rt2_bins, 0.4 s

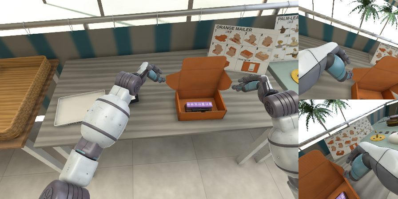R 698 -167 987, 63 44 -64, 57 -82 0, 31, tips 22 32 153, 30 84 154, 6 83 154. L 801 202 988, 20 -74 -65, -97 -26 -1, 31, tips 21 -32 153, 30 -83 154, 6 -84 154. Base. Camera 167 278 1590, 63 -1 -78, -7 -100 -4

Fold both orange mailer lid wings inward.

0 152 142 122 128 128 121 188 128 128 128 128 128 128 128 128 128 132 101 122 128 128 125 189 128 128 128 128 128 128 128 128 128 128 128 128
